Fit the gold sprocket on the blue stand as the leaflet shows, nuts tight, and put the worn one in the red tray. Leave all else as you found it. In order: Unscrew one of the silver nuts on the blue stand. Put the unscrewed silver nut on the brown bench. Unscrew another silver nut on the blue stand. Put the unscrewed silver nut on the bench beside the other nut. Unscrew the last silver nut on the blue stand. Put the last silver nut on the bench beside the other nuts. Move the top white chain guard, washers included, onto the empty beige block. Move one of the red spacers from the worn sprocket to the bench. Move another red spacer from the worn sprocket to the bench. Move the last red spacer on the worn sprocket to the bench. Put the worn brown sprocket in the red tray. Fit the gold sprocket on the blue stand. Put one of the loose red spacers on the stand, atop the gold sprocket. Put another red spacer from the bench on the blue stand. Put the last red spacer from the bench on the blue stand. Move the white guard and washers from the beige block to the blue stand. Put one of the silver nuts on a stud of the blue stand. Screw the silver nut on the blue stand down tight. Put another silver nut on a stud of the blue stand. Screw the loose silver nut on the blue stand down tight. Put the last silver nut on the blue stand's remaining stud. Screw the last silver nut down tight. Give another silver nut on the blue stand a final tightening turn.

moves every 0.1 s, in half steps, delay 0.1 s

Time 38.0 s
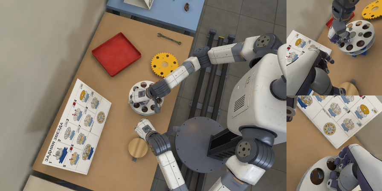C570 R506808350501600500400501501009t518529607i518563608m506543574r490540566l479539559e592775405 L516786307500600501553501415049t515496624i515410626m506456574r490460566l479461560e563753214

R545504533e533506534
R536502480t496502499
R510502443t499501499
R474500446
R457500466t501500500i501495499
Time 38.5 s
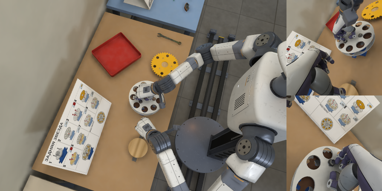C570 R512808354500600500400500502011t517530606i517568609m506543574r490540566l479539559e596776409 L516785309500600500553500415049t515496624i515410626m506456574r490460566l479461560e562753214

R464498525
R489500559i500499500
R526500554
R544504532
R536502480t495502499
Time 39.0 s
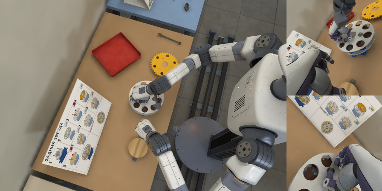C570 R508807355500600501400500501010t521528607i518564608m506543574r490540566l479539559e594775409 L516785308500600501553501415049t515496624i515410626m506456574r490460566l479461560e563753214

R511502444t499501500e488506469
R476500448e468494464
R459502472
R463498526
R486498557
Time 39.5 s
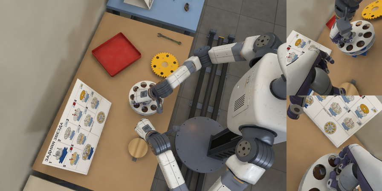C570 R507808349500600500400500501008t517530607i518564608m506543574r490540566l479539559e592774406 L516785308500600501553500415049t515496624i515410626m506456574r490460566l479461560e563753214

R511500551
R519502533t494501499
R513502494t495502498
R505502473t499500500
R500500474
